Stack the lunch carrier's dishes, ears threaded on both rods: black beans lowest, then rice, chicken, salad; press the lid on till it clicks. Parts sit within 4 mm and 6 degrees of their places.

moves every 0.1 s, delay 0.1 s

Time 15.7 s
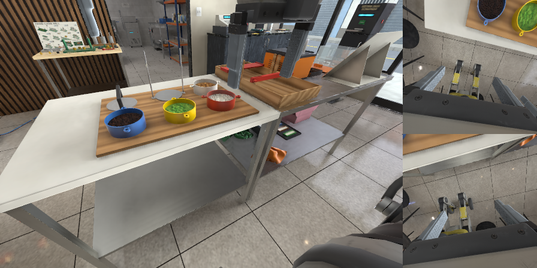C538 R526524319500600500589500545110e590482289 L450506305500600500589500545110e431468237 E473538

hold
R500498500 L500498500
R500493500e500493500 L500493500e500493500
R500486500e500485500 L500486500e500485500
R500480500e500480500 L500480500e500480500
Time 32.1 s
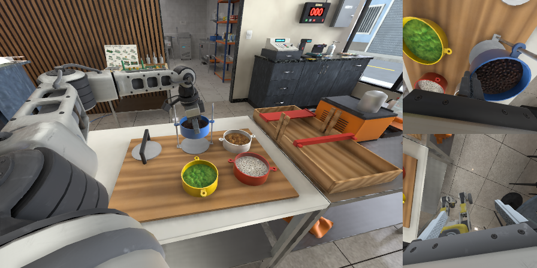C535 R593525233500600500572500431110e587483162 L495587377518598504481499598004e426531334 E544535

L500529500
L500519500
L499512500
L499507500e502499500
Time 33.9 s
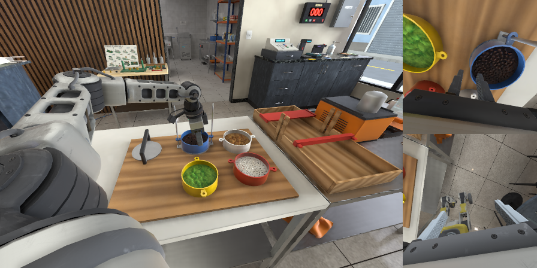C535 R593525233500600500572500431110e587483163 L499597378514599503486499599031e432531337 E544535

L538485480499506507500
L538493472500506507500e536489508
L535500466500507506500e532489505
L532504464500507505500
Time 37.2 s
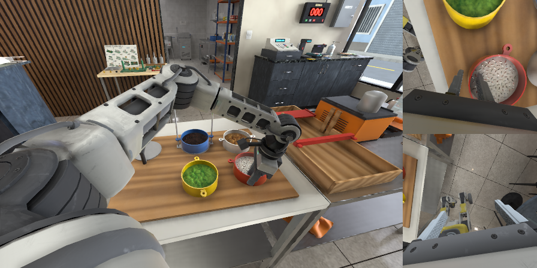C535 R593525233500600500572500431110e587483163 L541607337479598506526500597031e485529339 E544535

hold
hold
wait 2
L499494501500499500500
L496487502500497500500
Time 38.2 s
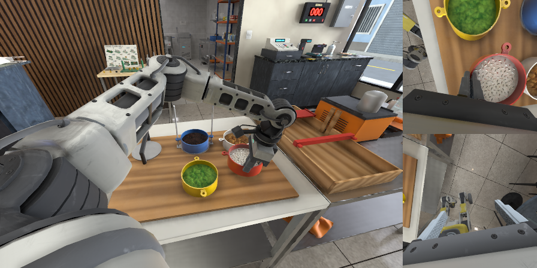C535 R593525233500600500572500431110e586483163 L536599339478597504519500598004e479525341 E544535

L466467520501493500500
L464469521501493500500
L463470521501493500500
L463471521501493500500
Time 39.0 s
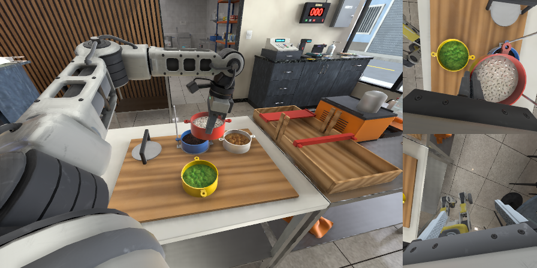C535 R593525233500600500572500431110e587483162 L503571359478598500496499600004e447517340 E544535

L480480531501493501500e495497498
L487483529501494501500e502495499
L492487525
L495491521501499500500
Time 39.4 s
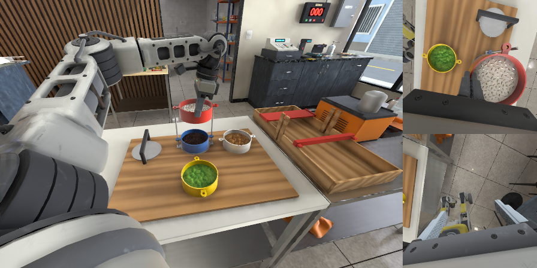C535 R593525233500600500572500430110e587483162 L495563371478597497487500599004e443516339 E544535

L497495514
L498499508
hold
L500500501
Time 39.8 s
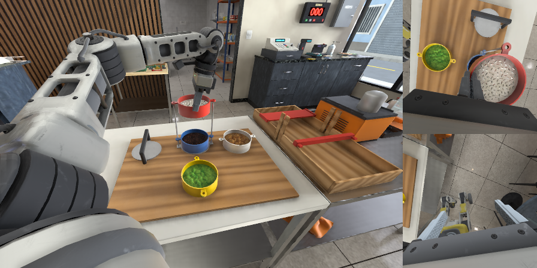C535 R593525233500600500572500431110e587483162 L493562377478597497486500599004e445516339 E544535

hold
hold
L500499500502500500500
L500501500
L500504500
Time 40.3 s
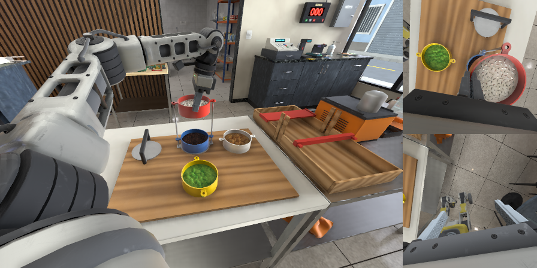C535 R593525233500600500572500431110e586483162 L493562377478598498486499599004e445516339 E544535

L500507500
L500509500
L500513500
L500520500
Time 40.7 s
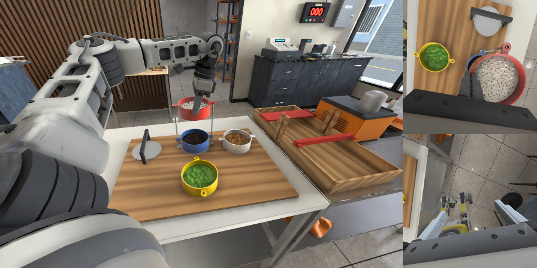C535 R593525233500600500572500431110e586483162 L493566377478598499487498599004e444517339 E544535

L500527500
L500536500
L500542500
L500538500
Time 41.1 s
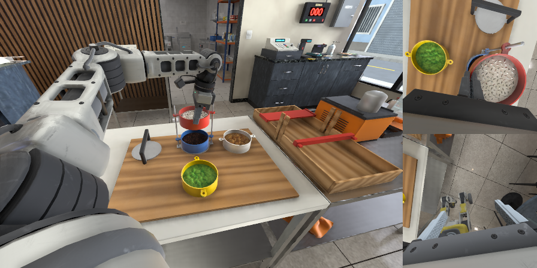C535 R593525233500600500572500431110e587483163 L493578377478598498487499599004e444521340 E544535

L500529500
L500520500e502503501
L500513500
L501506500
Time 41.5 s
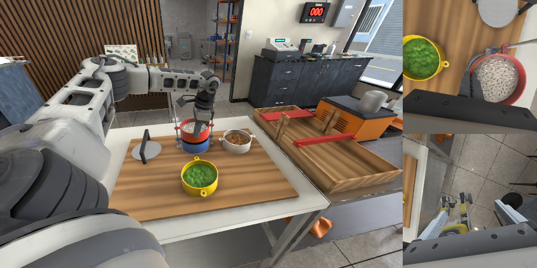C535 R593525233500600500572500431110e587483162 L493591377478598498487499599004e445526341 E544535

L500504500500500500527
hold
L500500500
hold
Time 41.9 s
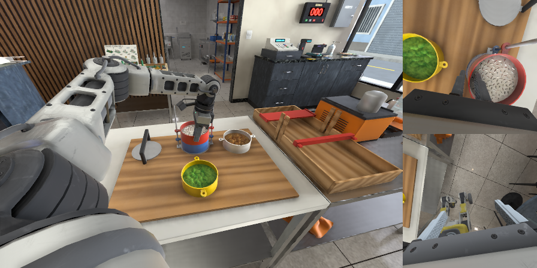C535 R593525233500600500572500431110e587483163 L493595377478598498486499599031e445526341 E544535

hold
hold
L500494500
L502486500
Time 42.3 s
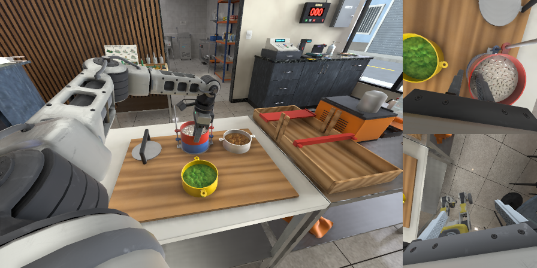C535 R593525233500600500572500431110e587483163 L493595377478598498487499599031e445526341 E544535

L507475500500500499500
L513466500500499498500
L524463500500499497500
L535467499500499496500
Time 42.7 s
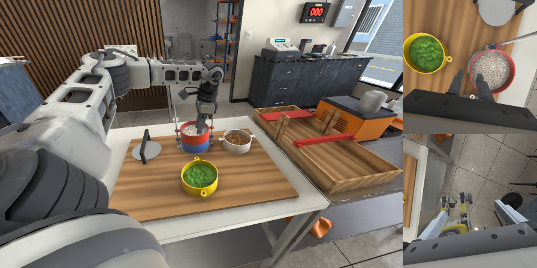C535 R593525233500600500572500431110e587483163 L496585377480598499486499599031e446523341 E544535

L544477497500500495500
L549489496501500495500
L549504498501499496500
L548516500500499495500
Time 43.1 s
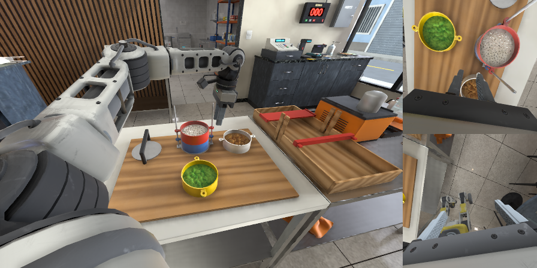C535 R593525233500600500572500431110e587483163 L517574376487599499485499599031e458519342 E544535

L544525502500499495500
L539530503501499495500e531512497
L532530503501499495500
L525528504501500495500
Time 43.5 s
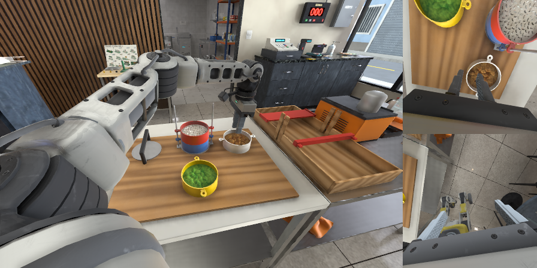C535 R593525233500600500572500431110e586483163 L533584377493600499484500599031e475523341 E544535

L518524503501500496500
L512519503501500497500
L507513502
L503508501
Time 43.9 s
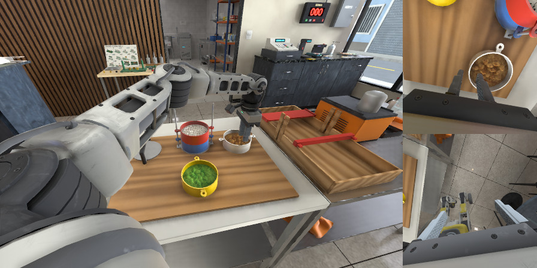C535 R593525233500600500572500431110e586483163 L542595378499600500483500599031e482529340 E544535

L501504500
hold
hold
L500504500500500499500
L500509500
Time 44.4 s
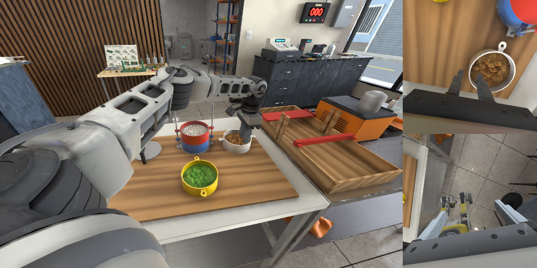C535 R593525233500600500572500431110e587483163 L543596378499600500483500599031e483530340 E544535

L500515500
L500519501
L500519500
L500515500
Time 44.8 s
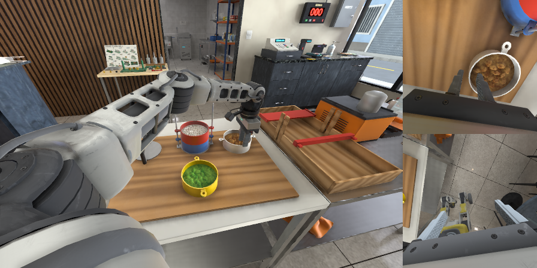C535 R593525233500600500572500431110e587483163 L543602378500600500483500599031e483534340 E544535

L500510500
L500506500
hold
L500501500
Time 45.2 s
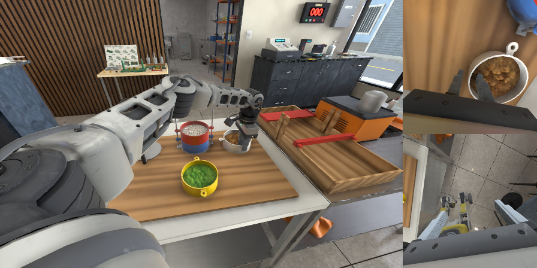C535 R593525233500600500572500431110e587483163 L543607378500600500483500599031e484536340 E544535

L500500500500500500469
hold
hold
L500500500
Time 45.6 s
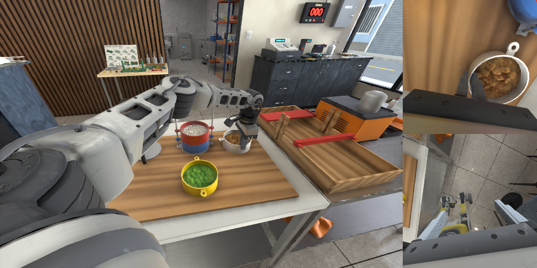C535 R593525233500600500572500431110e587483163 L543607378500600500483500599004e484536340 E544535

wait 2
L499494499
L498486496
L494473490
L488463483
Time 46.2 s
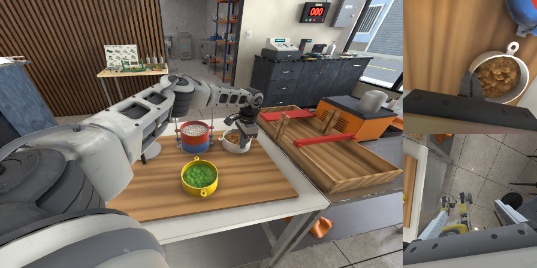C535 R593525233500600500572500431110e586483162 L542605377500600499483501599003e482535340 E544535

L481459477
L477460473501500500500
L473462472e461476500
L469464473
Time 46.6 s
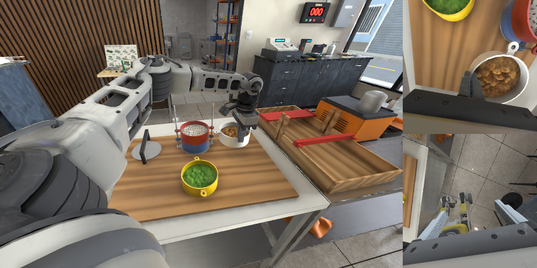C535 R593525233500600500572500431110e587483162 L535589368500600500483500599003e468525342 E544535

L464466476
L460468481
L456472491
L454475501
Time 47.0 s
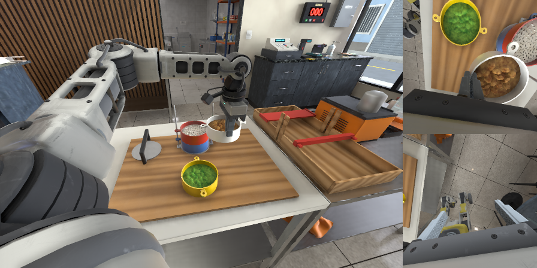C535 R593525233500600500572500431110e587483163 L520575357501600500483500599003e450519341 E544535

L456478515
L461480526501500501500
L471484532
L480487532
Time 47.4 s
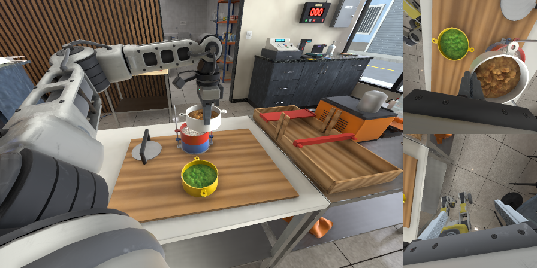C535 R593525233500600500572500431110e587483163 L504566361501600500483500599003e435520337 E544535

L487491529
L491494524e503495500
L495498516
L498500509
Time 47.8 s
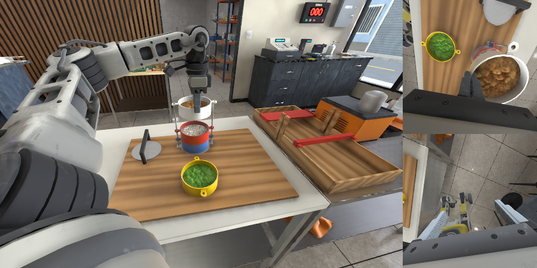C535 R593525233500600500572500431110e587483162 L495562375500600500483500599003e435520337 E544535

hold
hold
L500499500502500500500
hold
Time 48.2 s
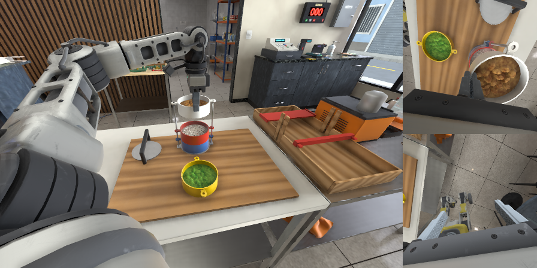C535 R593525233500600500572500431110e587483162 L494562377500600500483500599003e435520337 E544535

hold
L500500500
L500501500
L499504500
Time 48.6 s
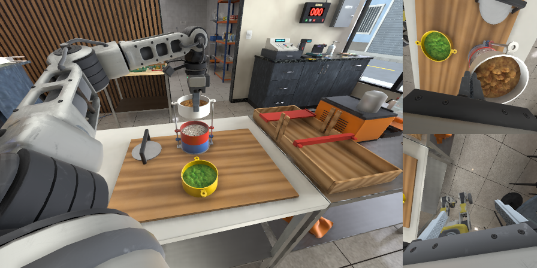C535 R593525233500600500572500431110e587483162 L494563377500600501483499599003e435520337 E544535

L500506500
L500509500
L500512500
L500518500
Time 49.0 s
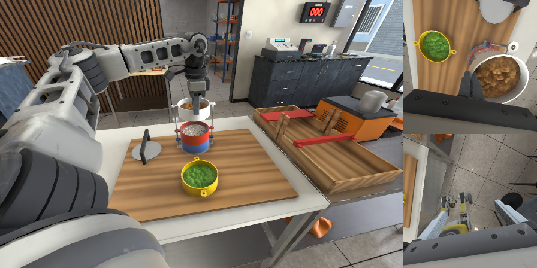C535 R593525233500600500572500431110e587483162 L494567377500600502483498599003e434521337 E544535

L500524500
L499526500
L499525500
L500519500
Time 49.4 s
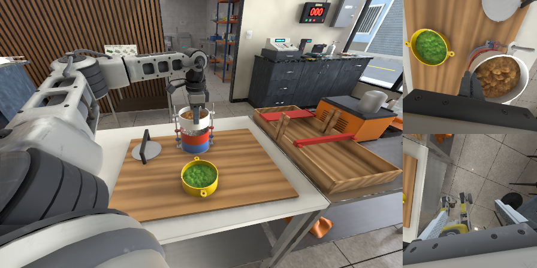C535 R593525233500600500572500431110e587483162 L494577377500600501483499599003e434524337 E544535

L500513500
L500507500
L500504500500500500527
hold
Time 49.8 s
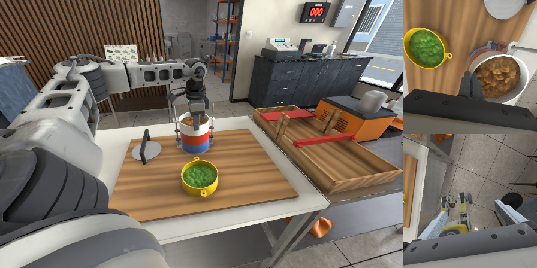C535 R593525233500600500572500431110e587483162 L494583377500600501483499599005e433526337 E544535

L500500500
hold
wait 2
L500498500500497501500
L500494500500493501500
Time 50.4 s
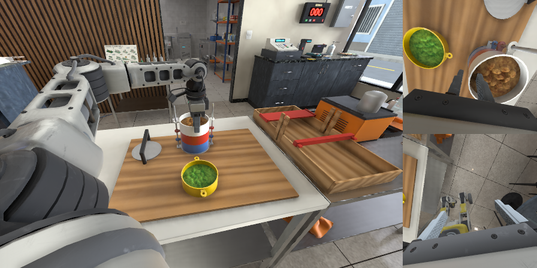C535 R593525233500600500572500431110e587483163 L494583377500600501483499599030e433526337 E544535

L503489501500488502500
L507485502499484502500
L515483503499482502500e520487505
L522485502499481503500
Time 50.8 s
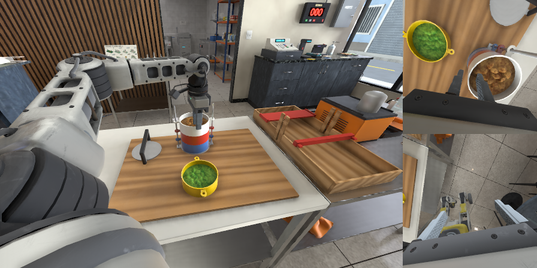C535 R593525233500600500572500431110e587483163 L495580377498600501470498595030e436524338 E544535

L527491496498481503500
L529499488498482502500
L525504479499482502500
L519508473498482502500
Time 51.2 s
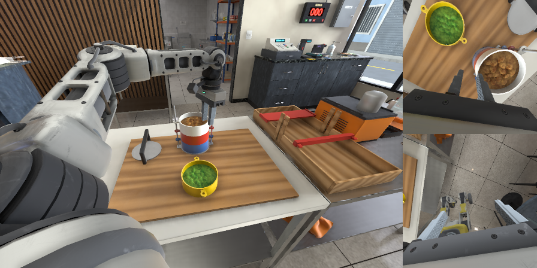C535 R593525233500600500572500431110e587483163 L506575376494600497442499581030e448520341 E544535

L514510470498482502500
L510512469498481502500
L507514468498481501500
L504516470497482501500
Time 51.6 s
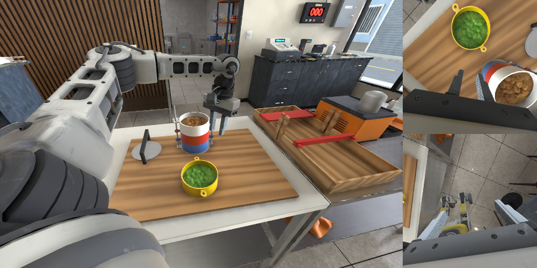C535 R593525233500600500572500431110e587483163 L513579363492599493422499562030e450520341 E544535

L502517473497482501500
L500518476497481501500
L498518481497481501500e493502499
L496517485497481501500
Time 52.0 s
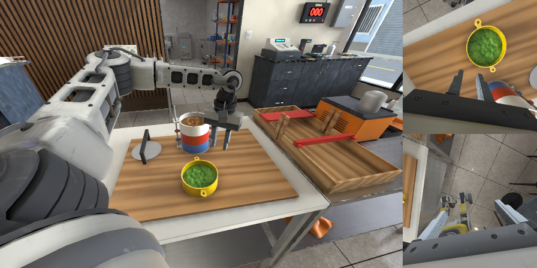C535 R593525233500600500572500431110e587483163 L514586351494599487408499538030e448523341 E544535

L496515489498482500500
L497514491498482500500
L498512494497482500500
L499509496497482500500
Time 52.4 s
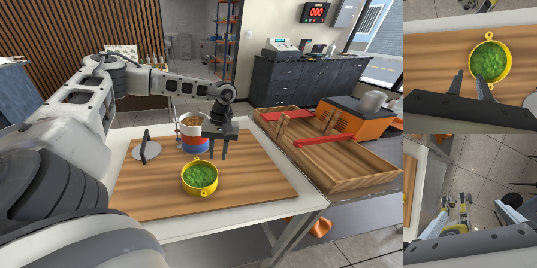C535 R593525233500600500572500431110e587483163 L513593346498598482401500511030e445525341 E544535

L500506498497483500500
L500504499498486500500
L501502499499492500500
hold
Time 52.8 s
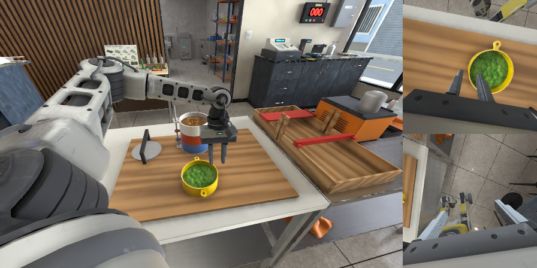C535 R593525233500600500572500431110e587483163 L513596345502598478401500488030e443526340 E544535

L500499500
hold
hold
hold
L500504499
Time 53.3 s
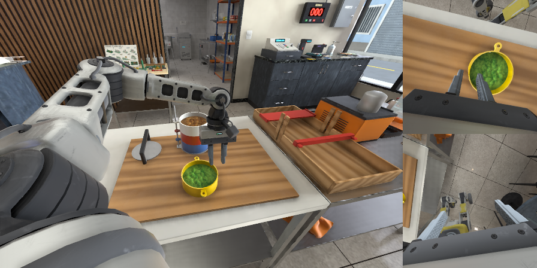C535 R593525233500600500572500431110e587483163 L513596344503597478401500484030e443526340 E544535

L500509498
L501515497
L501519496
L501519496500499499500
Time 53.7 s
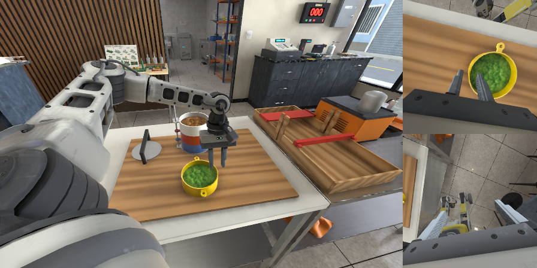C535 R593525233500600500572500431110e587483163 L513600344503597478401500484030e443528341 E544535

L500516496
L500510497500500500500
L500506498
hold
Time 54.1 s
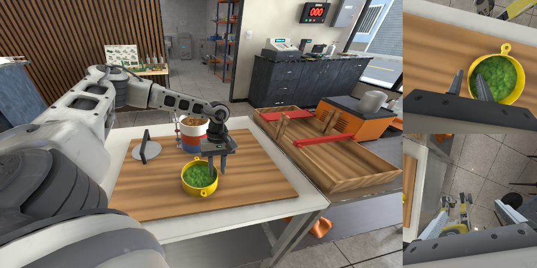C535 R593525233500600500572500431110e587483163 L513607342504597478401500483030e444530341 E544535

hold
L500500500500500500470
hold
hold
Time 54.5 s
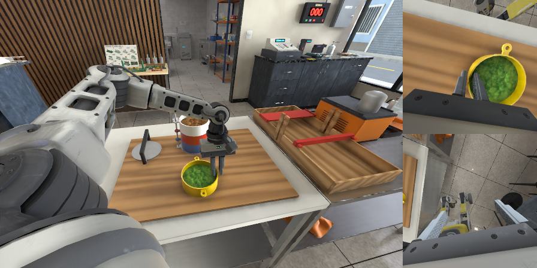C535 R593525233500600500572500431110e587483163 L513607342504597478401500483004e444530341 E544535

hold
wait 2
L500496500500504500500
L500491500500508500500
L500482499500513500500
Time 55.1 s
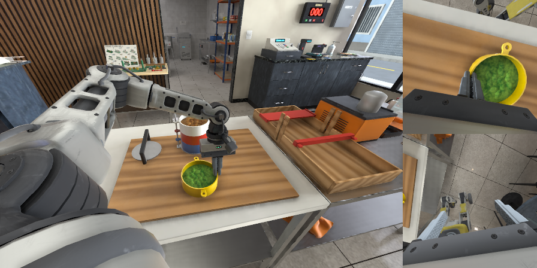C535 R593525233500600500572500431110e587483163 L513607342504597478401500486003e444530341 E544535

L499475497500517501500e504489500
L498467497500518501500e502486499
L498462498500518500500e500486498
L498460500500518500500
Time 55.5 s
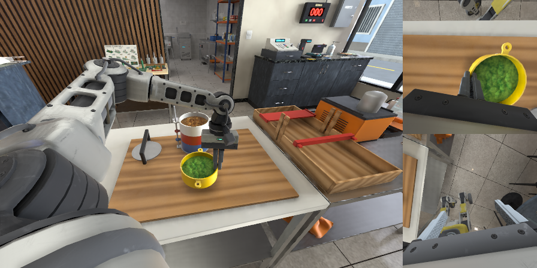C535 R593525233500600500572500431110e587483163 L513597341498597478400500509003e445526341 E544535

L498459502500519501500
L499460506500519501500
L499461511500518501500
L496464517499518501500
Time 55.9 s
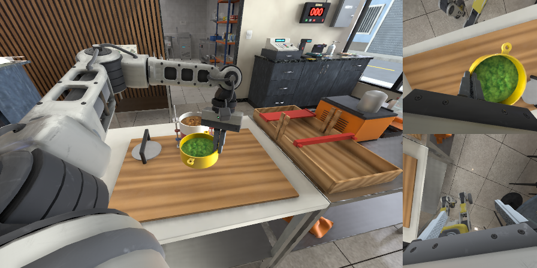C535 R593525233500600500572500431110e586483163 L512579342492598480407500536003e446520340 E544535

L493468522500518500500
L489475527500518500500
L486481531500519501500e503493499
L483487534501519501500e501494499
